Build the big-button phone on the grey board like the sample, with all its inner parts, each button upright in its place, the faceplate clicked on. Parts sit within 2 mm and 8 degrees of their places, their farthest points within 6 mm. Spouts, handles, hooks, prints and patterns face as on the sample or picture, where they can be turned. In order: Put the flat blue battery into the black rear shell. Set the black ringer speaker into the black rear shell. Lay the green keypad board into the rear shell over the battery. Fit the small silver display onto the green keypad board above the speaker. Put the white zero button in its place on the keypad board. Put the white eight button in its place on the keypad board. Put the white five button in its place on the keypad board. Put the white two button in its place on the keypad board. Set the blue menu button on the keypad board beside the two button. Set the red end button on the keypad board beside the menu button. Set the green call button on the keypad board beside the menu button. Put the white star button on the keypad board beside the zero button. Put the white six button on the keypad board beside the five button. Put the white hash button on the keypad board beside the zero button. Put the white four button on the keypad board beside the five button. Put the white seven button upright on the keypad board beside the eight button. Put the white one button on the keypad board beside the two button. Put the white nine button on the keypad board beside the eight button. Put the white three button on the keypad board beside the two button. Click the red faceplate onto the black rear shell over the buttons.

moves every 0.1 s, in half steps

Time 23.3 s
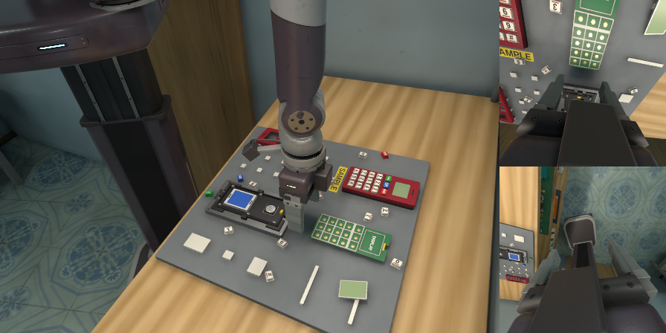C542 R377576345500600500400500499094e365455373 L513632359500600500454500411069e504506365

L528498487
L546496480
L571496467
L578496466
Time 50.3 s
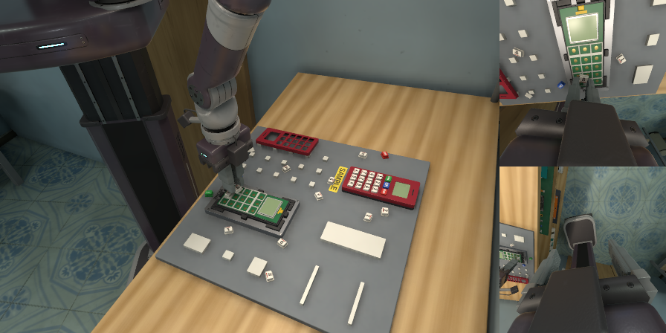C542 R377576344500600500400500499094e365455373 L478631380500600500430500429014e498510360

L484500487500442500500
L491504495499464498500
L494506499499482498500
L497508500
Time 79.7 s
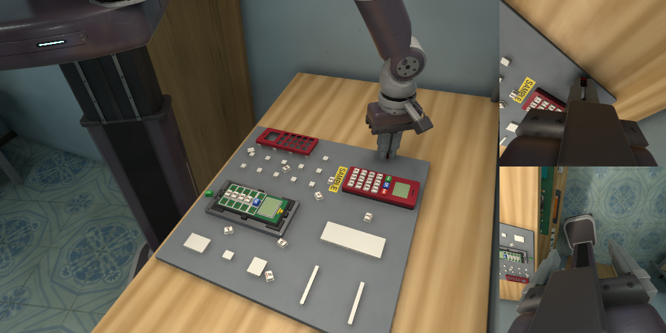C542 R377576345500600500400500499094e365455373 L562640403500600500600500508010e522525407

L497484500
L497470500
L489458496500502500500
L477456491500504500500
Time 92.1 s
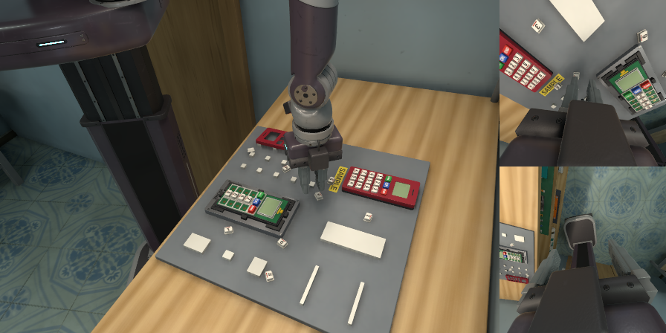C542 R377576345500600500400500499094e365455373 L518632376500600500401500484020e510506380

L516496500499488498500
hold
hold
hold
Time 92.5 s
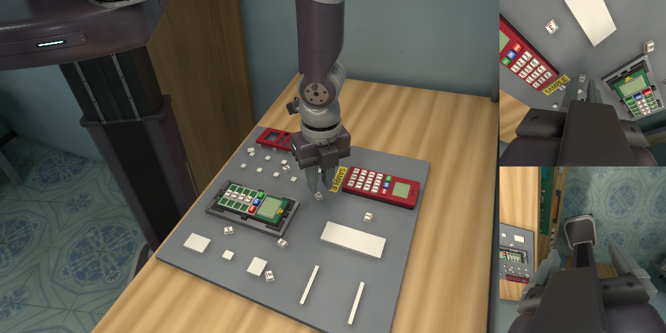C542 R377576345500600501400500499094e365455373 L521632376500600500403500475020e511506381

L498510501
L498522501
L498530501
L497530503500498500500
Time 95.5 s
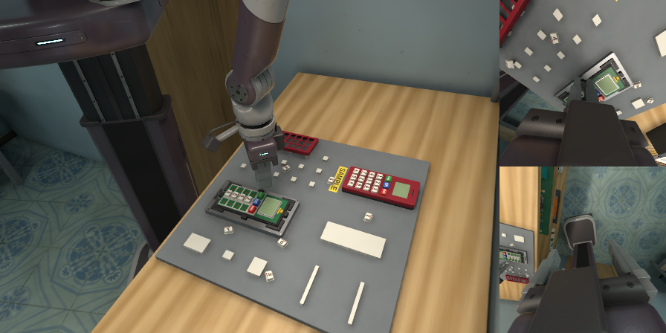C542 R377576345500600500400500499094e365455372 L494631381500600500521500402010e503506373

L438498513500402500500
L441498513498410501500
L454498510500428500500
L465500508500448500500
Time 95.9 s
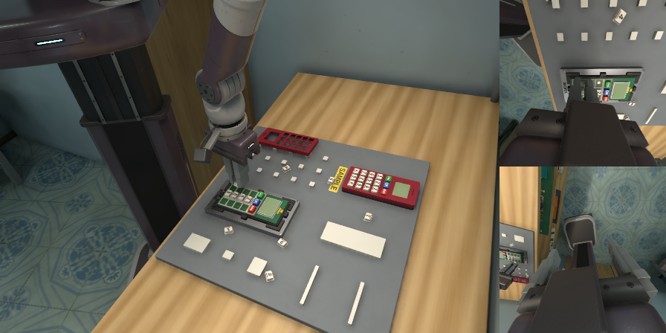C542 R377576345500600500400500499094e365455372 L480631383500600500581500441010e497508368

L479504507500470500500
L490508503499486498500
L497508503
L498506501498500501500
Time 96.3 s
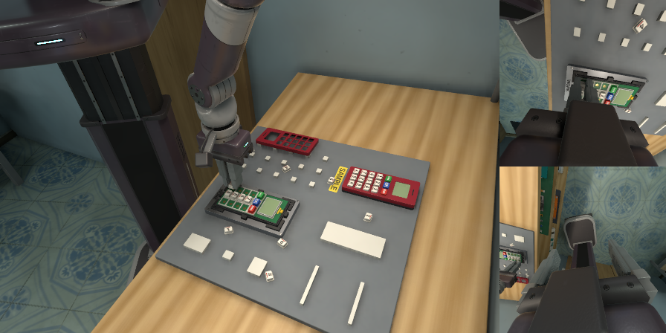C542 R377576344500600501400500499094e365455372 L477633384501600500589499454010e496511367

L498504501
L498502501500500500500
hold
hold
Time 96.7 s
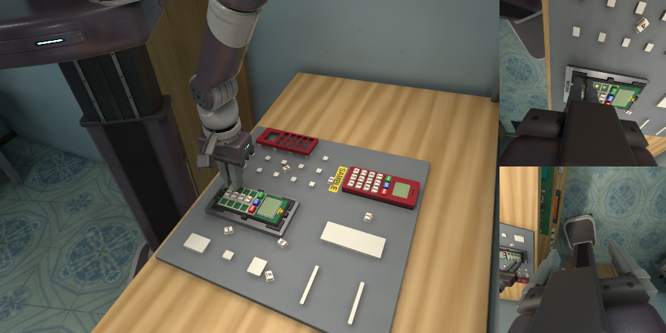C542 R377576345500600500400500499094e365455372 L478634384500600500589500454010e496512367

L497498503
hold
L497502503
L497504503
hold
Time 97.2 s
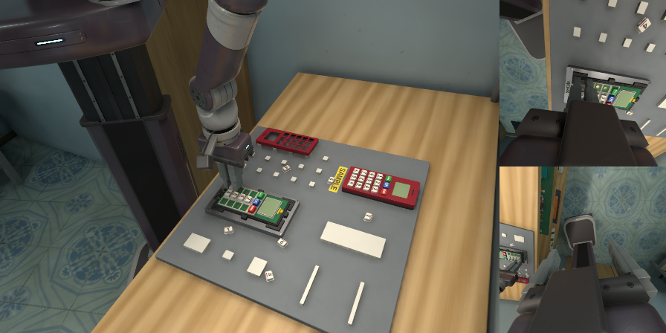C542 R377576345500600500400500499094e365455372 L477634384500600500589500454010e496512367

L498500501
hold
L498500501
hold
hold
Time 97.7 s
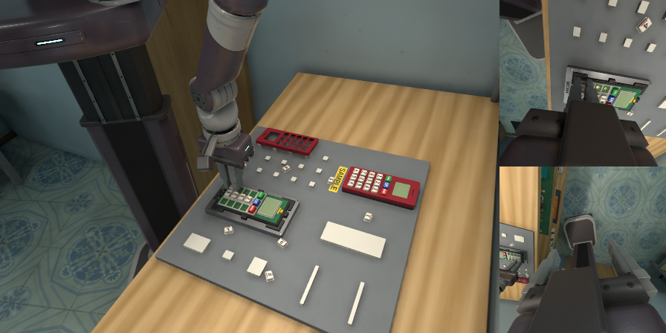C542 R377576344500600501400500499094e365455372 L477635384500600500589500454010e496513367

L498498501500500500505
hold
hold
hold
L497488503
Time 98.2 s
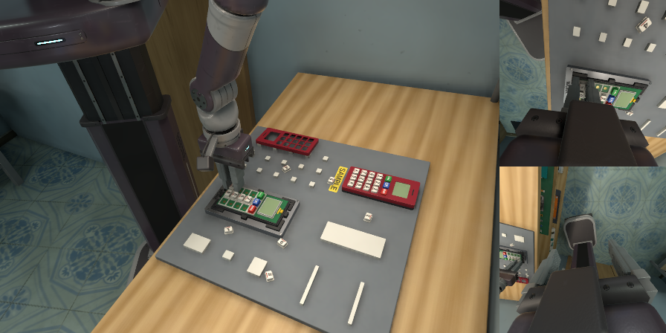C542 R377576344500600501400500499094e365455372 L477635384500600500589500454015e496513367

L500480503500500500505
L511484504
L528492505
L562496506500502500500
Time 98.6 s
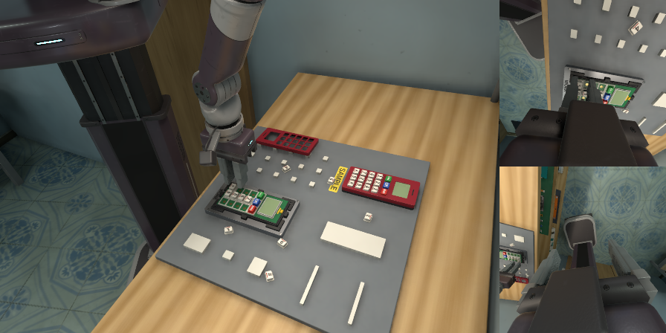C542 R377576344500600501400500499094e365455372 L480632384500600500589500454020e498509370

L596498509500504500500
L617500512500504500500
L625498513500504500500
L628498513499504498500
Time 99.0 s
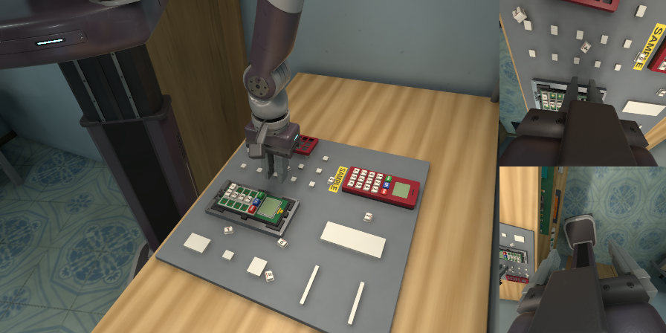C542 R377576345500600501400500499094e365455372 L504632386499600500587500451020e509505383

L622498513500504497500
L607498510502504499500
L583496506
Re498500501 L552496503e504508517
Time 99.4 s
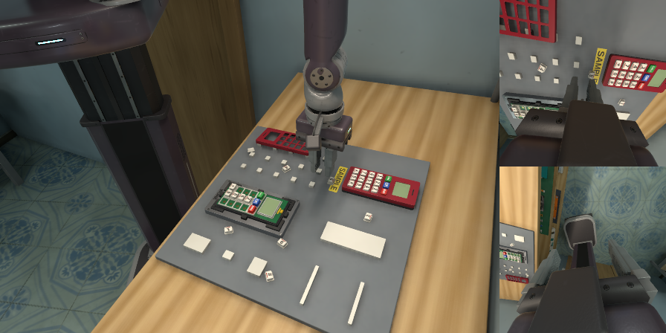C542 R377576345500600500400500499094e365455372 L526632388499600500586501449020e515506391

L527498504
L508498504
hold
hold
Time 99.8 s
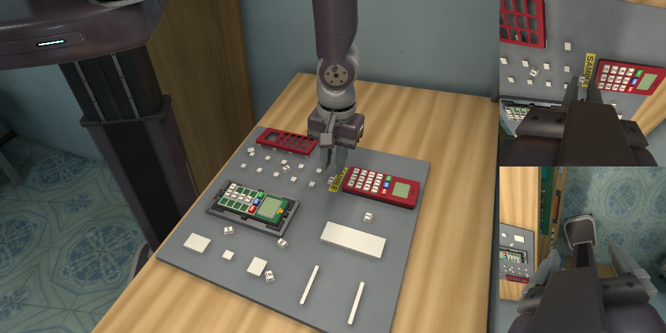C542 R377576345500600500400500499094e365455373 L530632388500600500586500449020e515507393

hold
L497510500
L497522500
L498530501
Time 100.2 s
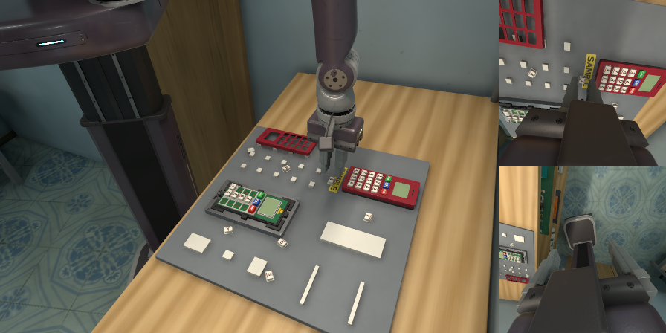C542 R377576345500600500400500499094e365455373 L530634388500600500586500449020e515509392

L498530501
L498520501
L498510501
hold
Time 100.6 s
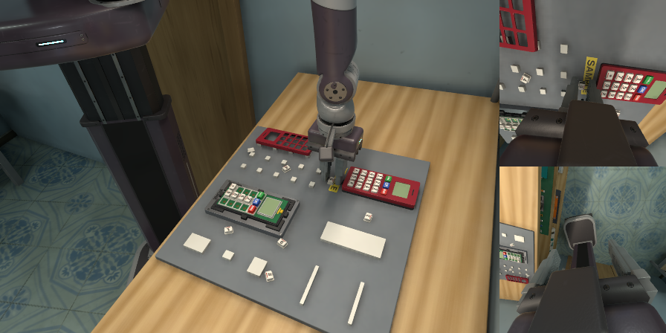C542 R377576345500600500400500499094e365455373 L530640388500600500586500449020e515514392

hold
L498498501499502498488
hold
L498498501500500500500
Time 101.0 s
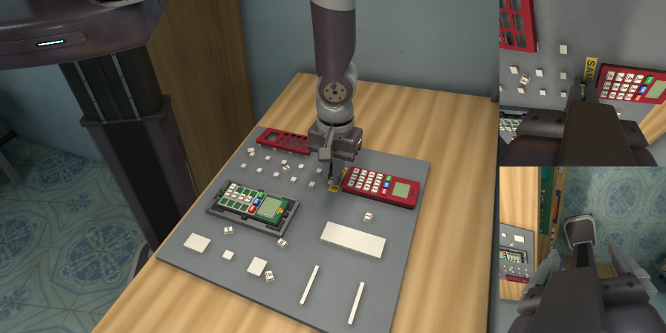C542 R377576345500600500400500499094e365455373 L530640388500600500586500448010e515514392

hold
hold
hold
L497484503
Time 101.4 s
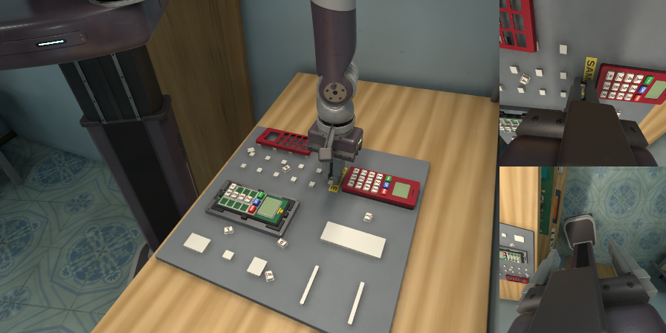C542 R377576345500600500400500499094e365455373 L530640388500600500586500449010e515514392

L496468501500502500500
L492458499500510500500
L485458497500522500500
L468472490500552500500
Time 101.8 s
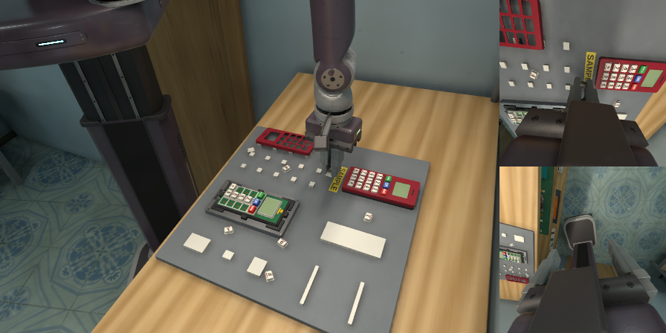C542 R377576345500600500400500499094e365455373 L529633388500600500583500444010e514507392

L452488483500580500500
L442496480500598500500
Re498500501 L438498479500606500500e485496466
L435500478500608500500e484498462
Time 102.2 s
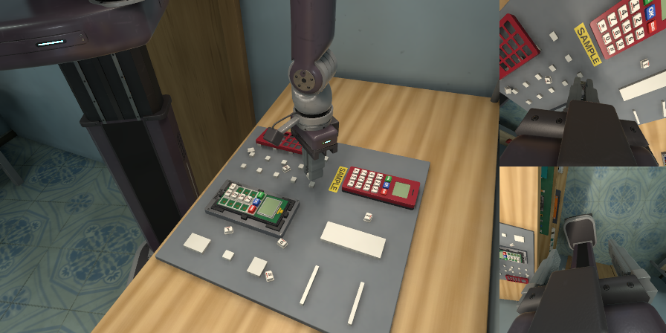C542 R377576345500600500400500499094e365455373 L519631384500600500537500407010e510504386

Re500498497 L434500480500608500500e481498458
Re500500500 L434498480500612500500e477500459
L435498478500612500500
L435498478500610500500
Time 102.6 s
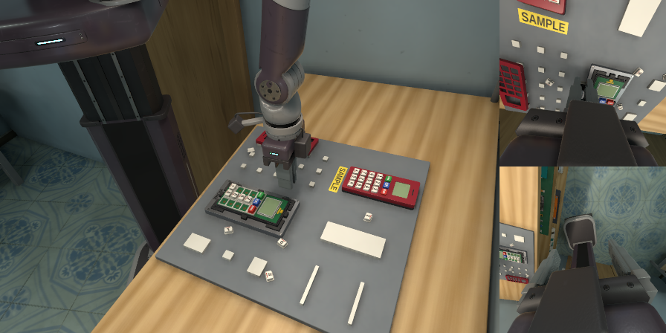C542 R377576345500600500400500499094e365455373 L504631378501600500450500414010e505504377

L434498480501610502500
L435498478500610503500
L434498480498610501500
L439498480498606501500
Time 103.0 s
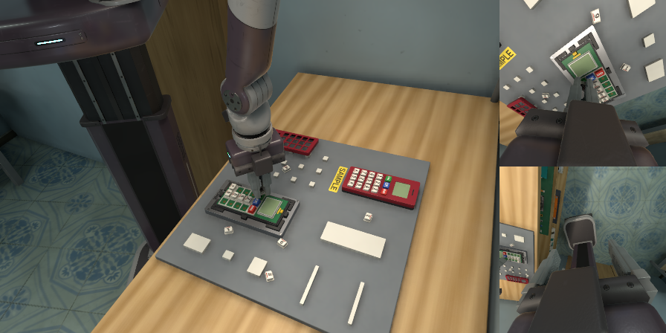C542 R377576344500600500400500499094e365455373 L492631374500600500406500467010e497505368

L441498482500600500500
L450498484500584500500
L463500489498564501500
L478504495498538501500
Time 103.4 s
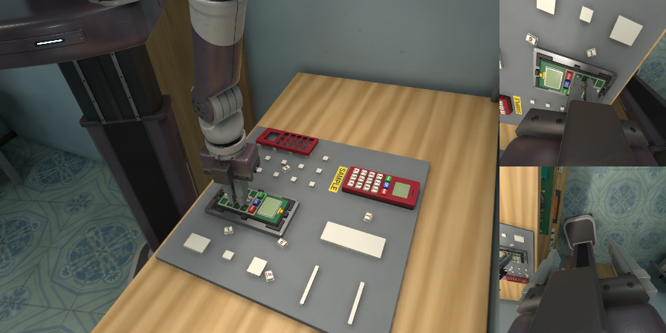C542 R377576344500600501400500499094e365455373 L481631370501600500406500533010e488505360

L489506499498520501500
L496508501
L498508501
L498504501
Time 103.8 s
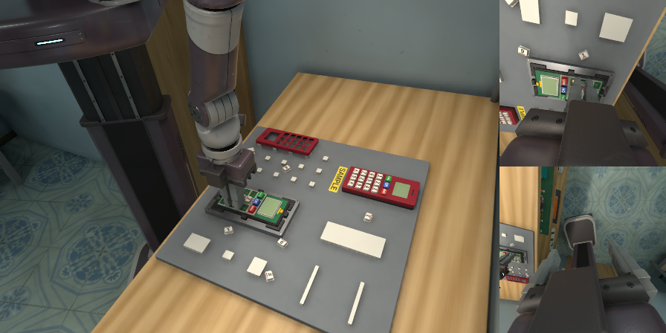C542 R377576345500600500400500499094e365455373 L479633370500600500411500546010e487508359

hold
hold
hold
L498500501
L498502501
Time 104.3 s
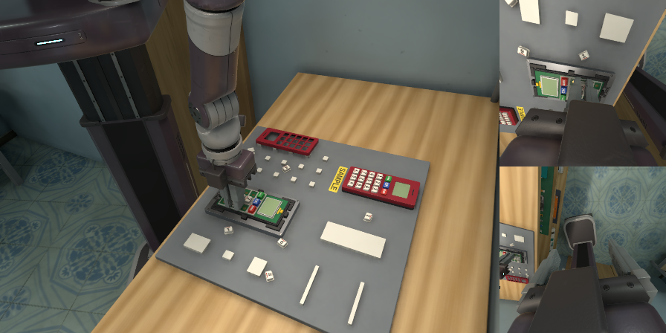C542 R377576345500600500400500499094e365455373 L479633369500600500411500546010e487508359

L498504501
L498504501
L498502501
hold
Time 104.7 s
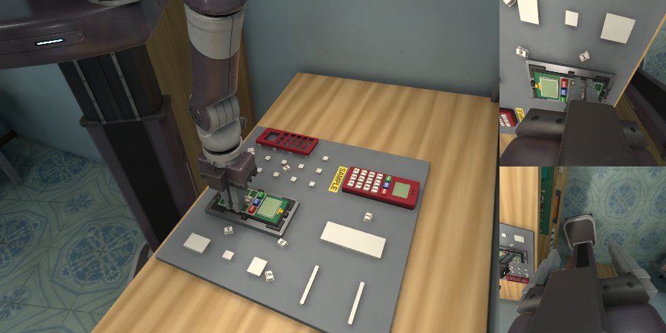C542 R377576344500600501400500499094e365455373 L479634369500600500411500546010e487509359

L498500501
hold
hold
L498498501500500500505
hold
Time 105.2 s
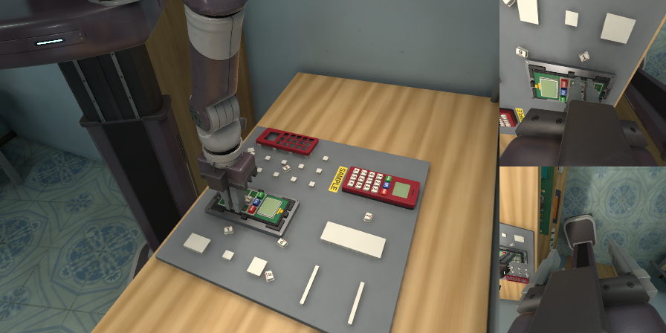C542 R377576344500600501400500499094e365455373 L479635369500600500411500546015e487509359

hold
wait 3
L497490503
L498482501500500500505
L502484496500496500500
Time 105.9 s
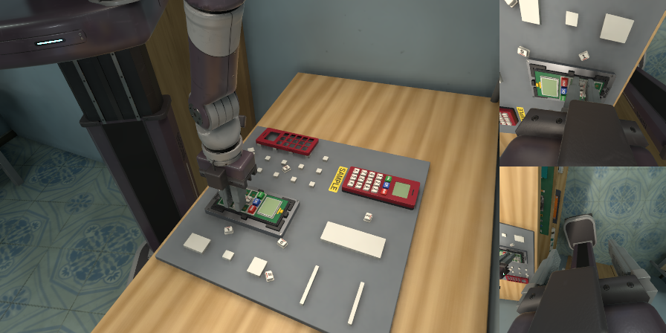C542 R377576344500600501400500499094e365455373 L479633369500600500411500546021e487507359

L507492484500490500500
L515496456502478499500
L527498429502466499500
L536498405499454498500
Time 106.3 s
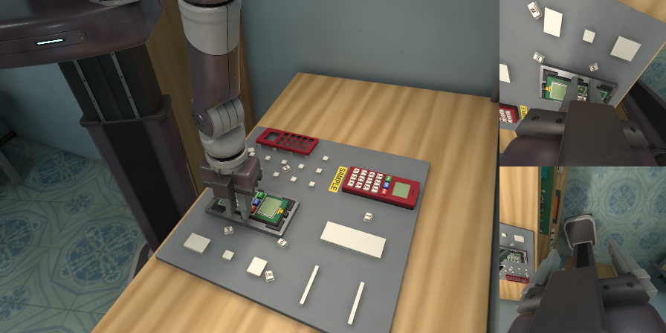C542 R377576345500600500400500499094e365455373 L481632363500600500406500535020e485505356

L541498396499448498500
L539498397500450500500
L538496401500452500500
L532496419499460498500
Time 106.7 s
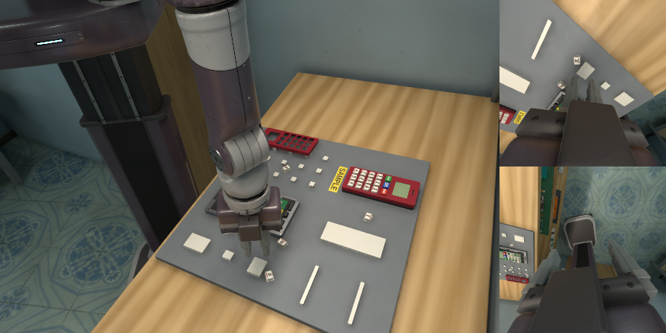C542 R377576344500600500400500499094e365455373 L491632338500600501400500496020e483506350

L526498440499470498500
L513498466497482500500
L504498483
L500498497500498500500
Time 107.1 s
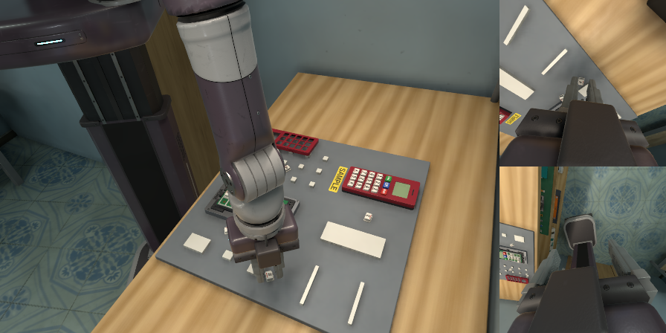C542 R377576344500600500400500499094e365455373 L494632329500600500402500481020e482509348

L498498501500498500500
hold
hold
L497508503
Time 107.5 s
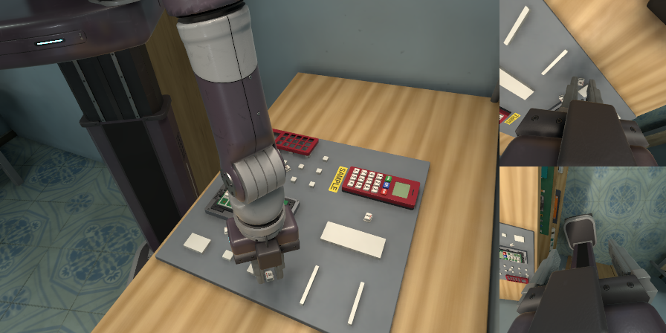C542 R377576344500600500400500499094e365455373 L494632329500600500402500480020e482509348

L498520504
L500528503
L500528500
L498520501
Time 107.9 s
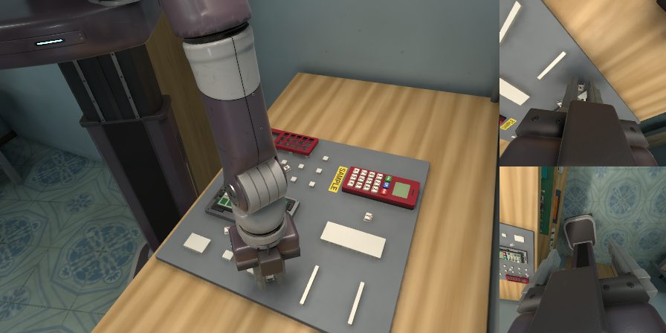C542 R377576345500600500400500499094e365455373 L495638329500600500402500480020e483514348

L497510503
L498502501
hold
hold
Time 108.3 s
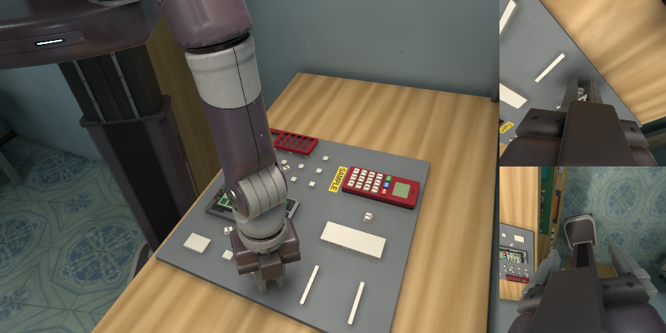C542 R377576345500600500400500499094e365455373 L495640329500600500402500480020e483516348

L498498501500500500488
hold
hold
hold
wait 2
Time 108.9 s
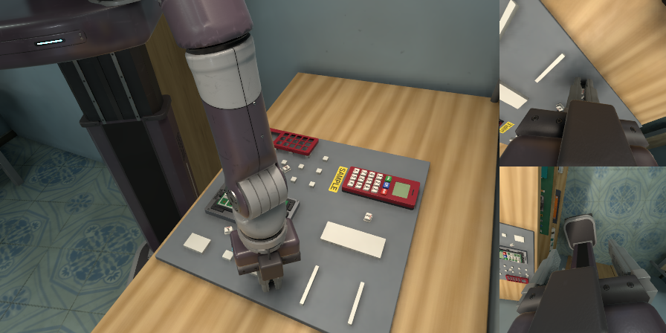C542 R377576345500600501400500499094e365455373 L495640329500600500402500480010e483516348

L497484503
L497468505500502500500
L493458511500506500500
L485458526500510500500
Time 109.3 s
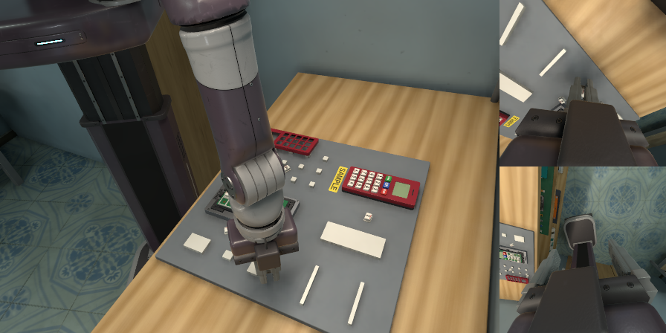C542 R377576344500600501400500499094e365455373 L494634330500600500402500482010e483511348

L467472554500524500500
L451486579500536500500
L441496601500546500500
L437498609500550500500
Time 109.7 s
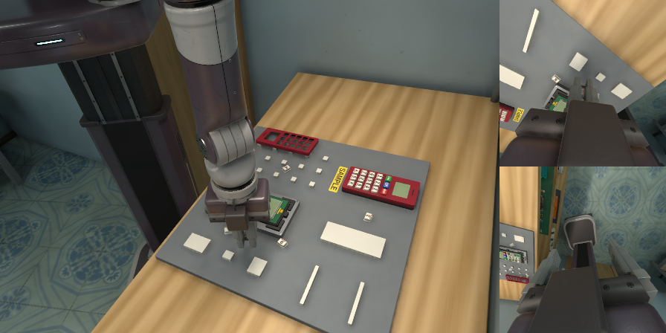C542 R377576345500600501400500499094e365455373 L484631348500600499401500510010e482504351

L436498610500550500500
L439498602502546499500
L450500583503538500500
L463500565501528502500
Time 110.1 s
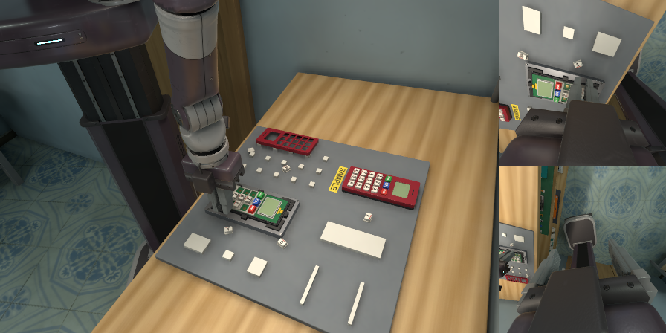C542 R377576345500600501400500499094e365455373 L473631367500600500408500540010e480505353

L476504540500518500500
L488508520500508500500
L494510508
L498508504
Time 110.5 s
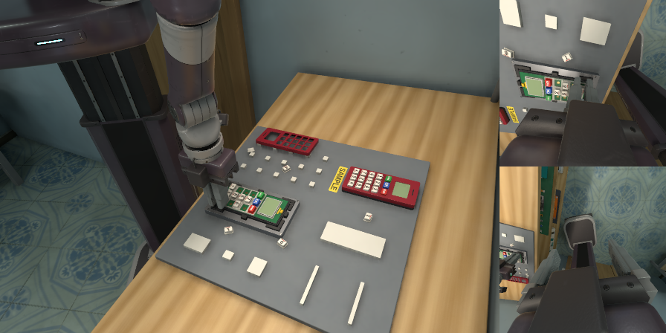C542 R377576344500600501400500499094e365455373 L470633371500600500411500546010e481509354

hold
L498500501
hold
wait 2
L500500500
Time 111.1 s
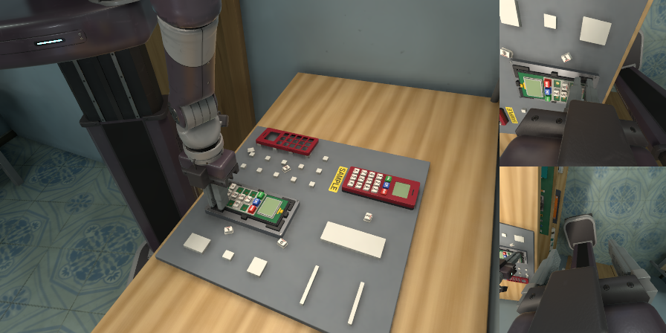C542 R377576345500600500400500499094e365455373 L470633371500600500411500545010e481509354

L500502500500502500500
L500504503
L500504503
hold
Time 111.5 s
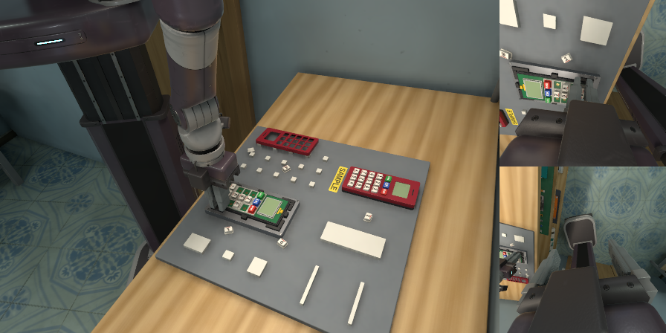C542 R377576345500600501400500499094e365455373 L471634371500600500411500546010e481510354

L497500503
L497500503
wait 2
L498500501500500500505
hold
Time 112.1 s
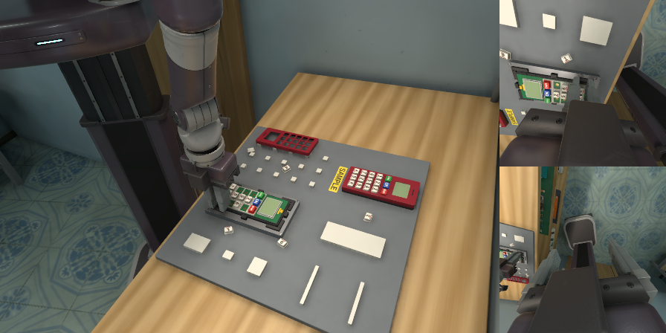C542 R377576345500600500400500499094e365455373 L471635371500600500411500546015e481511354

hold
hold
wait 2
L498488501
L500480503500498500504
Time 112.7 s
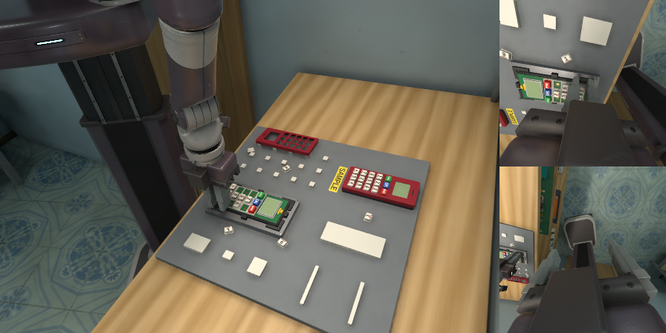C542 R377576345500600501400500499094e365455373 L471634371500600500411500546015e481510354

L504484507500494500500
L516494516500486500500
L539498535500466500500
L563498554500444500500
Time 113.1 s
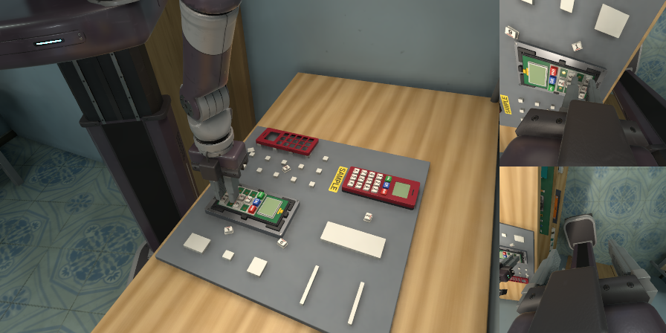C542 R377576344500600501400500499094e365455373 L477632376500600500404500529019e487508359

L582498567499430498500
L591498575500422497500
L589498577502420499500
L584498570502424499500
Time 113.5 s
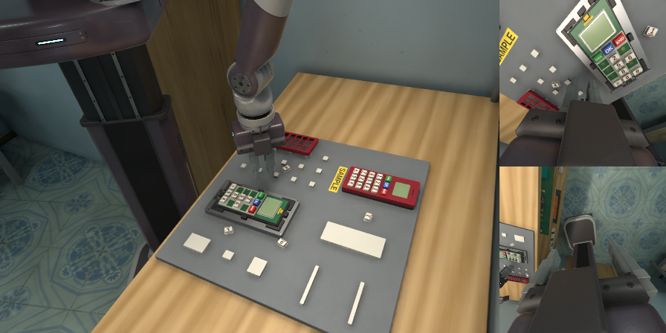C542 R377576345500600500400500499094e365455373 L496632391500600499403500475019e507507382

L570498559502438499500
L554498546502452499500
L533498527502470499500
L516498513502486499500
